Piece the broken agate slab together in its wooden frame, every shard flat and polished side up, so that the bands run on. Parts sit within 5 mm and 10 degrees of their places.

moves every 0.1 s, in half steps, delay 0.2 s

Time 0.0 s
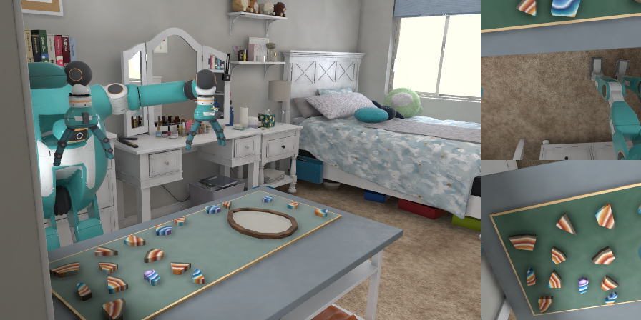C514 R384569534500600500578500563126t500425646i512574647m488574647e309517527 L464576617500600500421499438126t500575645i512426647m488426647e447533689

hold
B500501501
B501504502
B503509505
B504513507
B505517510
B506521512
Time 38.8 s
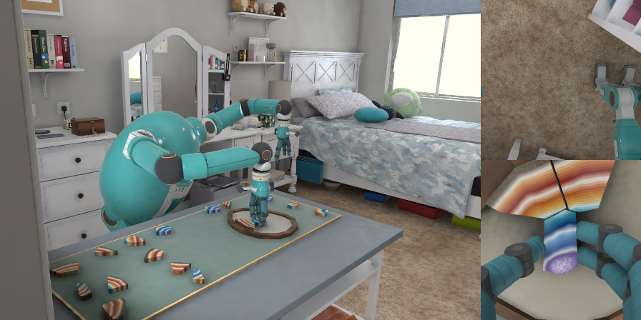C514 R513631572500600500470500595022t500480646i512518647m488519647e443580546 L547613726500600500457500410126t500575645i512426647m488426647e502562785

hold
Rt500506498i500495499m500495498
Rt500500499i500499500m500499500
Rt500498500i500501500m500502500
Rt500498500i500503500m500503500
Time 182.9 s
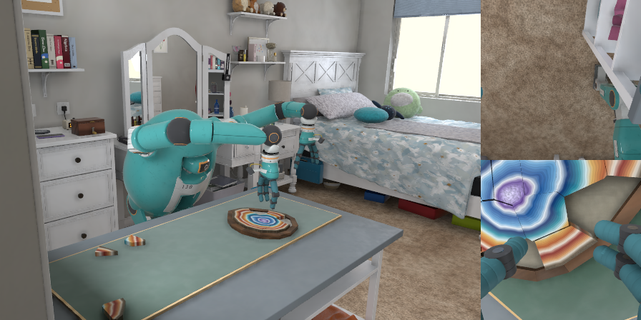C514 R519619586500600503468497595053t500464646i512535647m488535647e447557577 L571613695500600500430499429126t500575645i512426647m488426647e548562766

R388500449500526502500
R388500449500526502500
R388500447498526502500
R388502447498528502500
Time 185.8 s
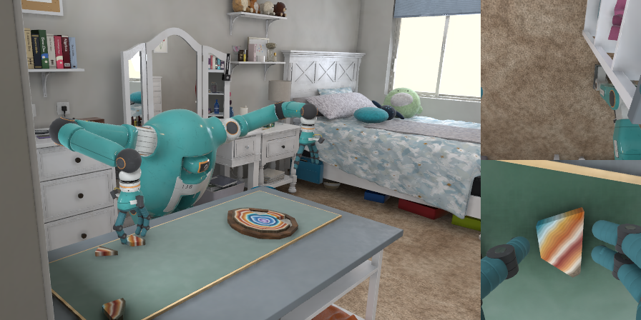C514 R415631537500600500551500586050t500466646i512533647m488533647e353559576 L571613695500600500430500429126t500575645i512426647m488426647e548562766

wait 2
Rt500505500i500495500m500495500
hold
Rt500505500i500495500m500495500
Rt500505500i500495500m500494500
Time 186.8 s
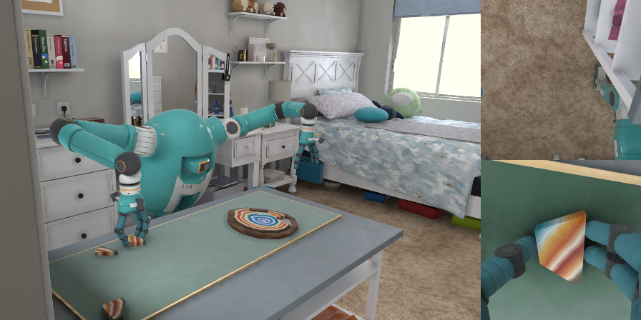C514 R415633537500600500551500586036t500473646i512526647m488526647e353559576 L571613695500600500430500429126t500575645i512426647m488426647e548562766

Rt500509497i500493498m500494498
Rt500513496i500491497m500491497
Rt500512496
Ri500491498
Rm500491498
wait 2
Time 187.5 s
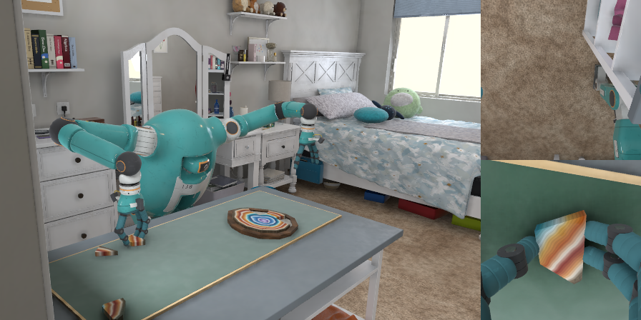C514 R415633537500600500551500586033t500475645i512525647m488524647e353559576 L571613695500600500430500429126t500575645i512426647m488426647e548562766

R502474500500498500500
R510452504498496500500
R546454526498488500500
R582472549498478500500
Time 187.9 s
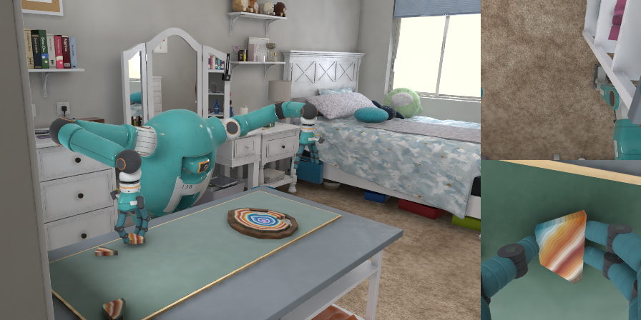C514 R415629537500600500550500587033t500475645i512525647m488524647e353559576 L571613695500600500430500429126t500575645i512426647m488426647e548562766

R606486561498470500500
R612494563498468500500e572488463
R614500565498468500500e584484463
R614498565496468498500e594484467
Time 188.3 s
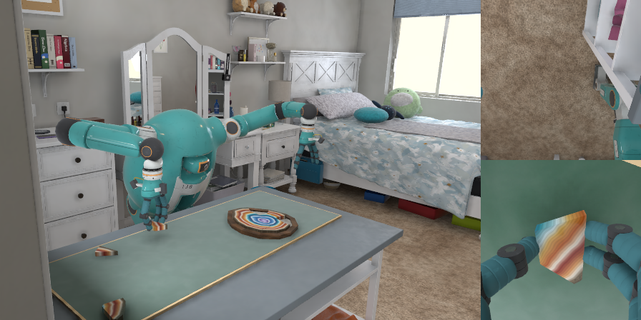C514 R433624547500600498534502594033t500475645i512525647m488524647e360558572 L571613695500600500430500429126t500575645i512426647m488426647e548562766

R614500567496468498500e600488471
R612500565496468500500e606488477
R612500565498468500500e614486485
R614500565498468500500
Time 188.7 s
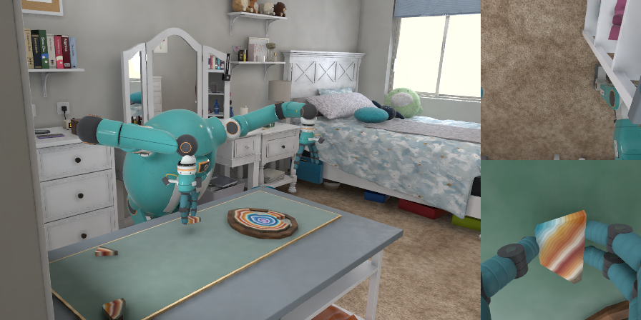C514 R457624561501600495511504599033t500475645i512525647m488524647e379555565 L571613695500600500430500429126t500575645i512426647m488426647e548562766

R614498565496468500500
R612500565496468500500
R612500565496468500500
R612500565498468500500e618502531
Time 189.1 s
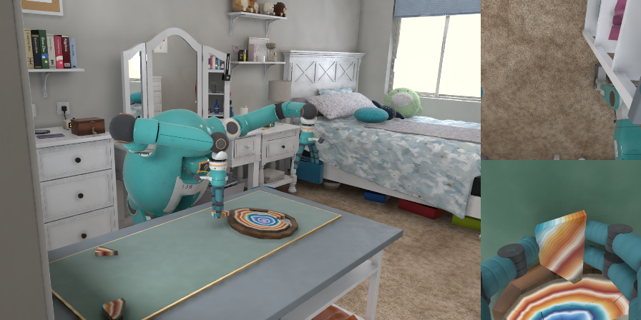C514 R482624575501600493487507599033t500475645i512525647m488524647e405553563 L571613695500600500430500429126t500575645i512426647m488426647e548562766

R610498563498470500500e614500541
R602498561496470500500e604506545
R580500549496476500500e582508541
R554504532498484500500e554506530
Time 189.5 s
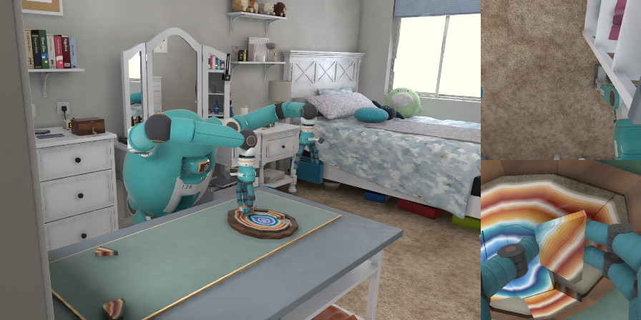C514 R505624589502600492465509593033t500475645i512525647m488524647e431553569 L571613695500600500430500429126t500575645i512426647m488426647e548562766

R526500514
R508500504
hold
hold
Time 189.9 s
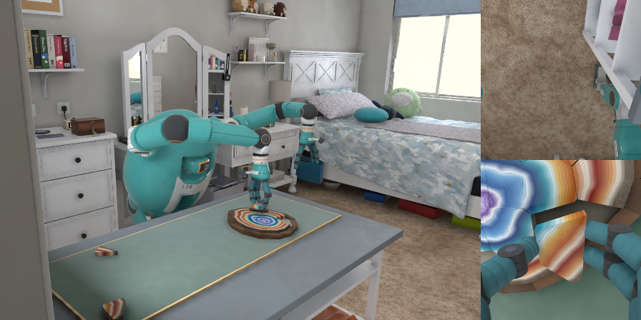C514 R515624595502600490455510589033t500475645i512525647m488524647e444555575 L571613695500600500430500429126t500575645i512426647m488426647e548562766

R498506496502500496500
R496512492504498496500
R496514494502498496500
R498512498
R500512500500500500500
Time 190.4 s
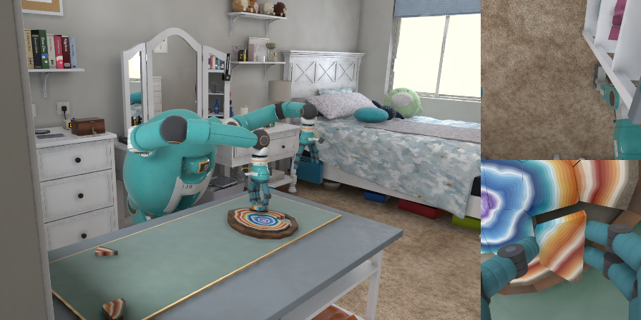C514 R515626594504600492455509589033t500475645i512525647m488524647e442556574 L571613695500600500430500429126t500575645i512426647m488426647e548562766

R500510500
R500506498
R500502496
R502500496
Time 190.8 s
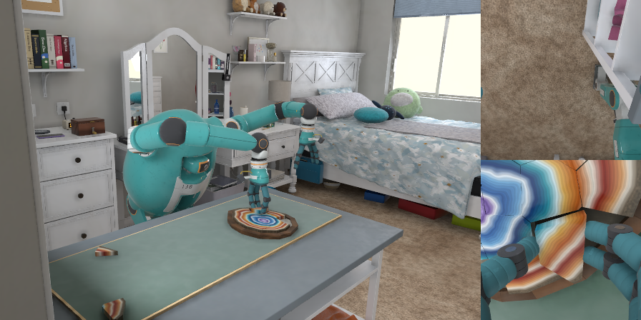C514 R515628594505600492455509589033t500475645i512525647m488524647e442557574 L571613695500600500430500429126t500575645i512426647m488426647e548562766

R502500496
hold
R500500498
R500500498496500498500
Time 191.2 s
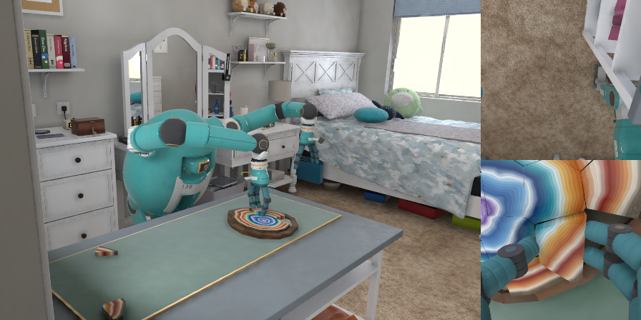C514 R515628593505600492455509589033t500475645i512525647m488524647e442557574 L571613695500600500430500429126t500575645i512426647m488426647e548562766

R498502500492500496500
R498502502488500494500
R498504504486500492500
hold
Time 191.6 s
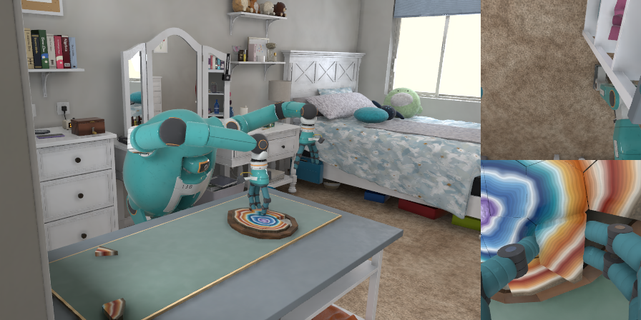C514 R515629593506599489455512588033t500475645i512525647m488524647e442557573 L571613695500600500430500429126t500575645i512426647m488426647e548562766

hold
hold
Rt500508498i500493498m500493498
Rt500503499i500497499m500497499
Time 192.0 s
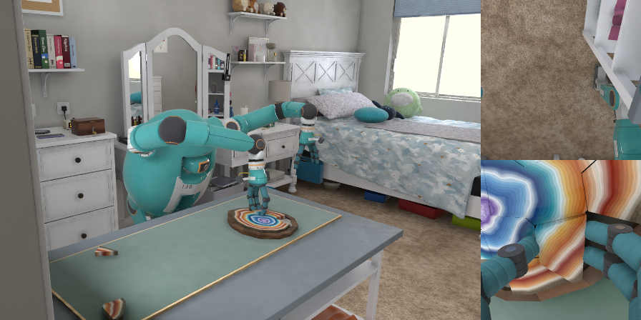C514 R515629593510598483456519587033t500475645i512525647m488524647e442556574 L571613695500600500430500429126t500575645i512426647m488426647e548562766

Rt500499500i500501500m500501500
Rt500498500i500502500m500502500
Rt500498500i500503500m500503500
Rm500502500
Ri500501500m500502500
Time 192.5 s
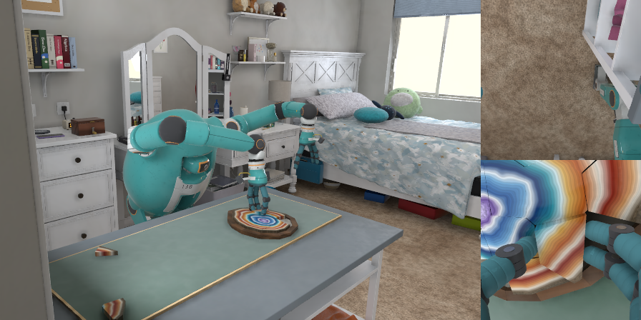C514 R515629593510598483456519587036t500473646i512527647m488526647e441556574 L571613695500600500430500429126t500575645i512426647m488426647e548562766

hold
R500498500
R500492500
R500482500
R500476500
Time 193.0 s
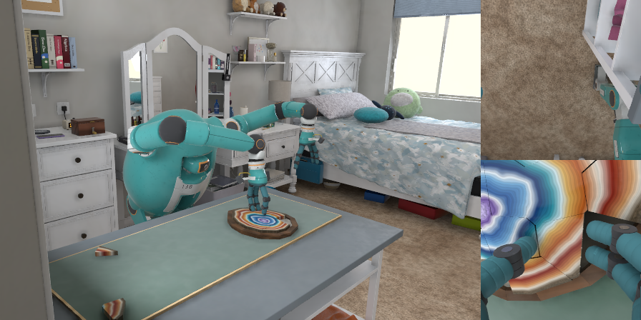C514 R515629593510598483456519587040t500471645i512529647m488528647e441556574 L571613695500600500430500429126t500575645i512426647m488426647e548562766

R500476500
R500486500
R500494498
hold
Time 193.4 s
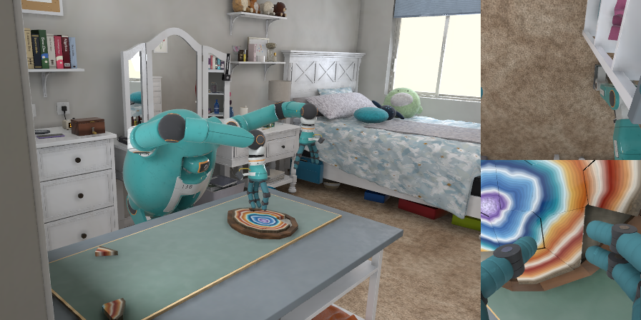C514 R515625593510598483456519587040t500471645i512529647m488528647e441554574 L571613695500600500430500429126t500575645i512426647m488426647e548562766

R500500500
R498498500t500497500i500502500m500502500
R490482494500502500500
R476466484500504500500t500497500
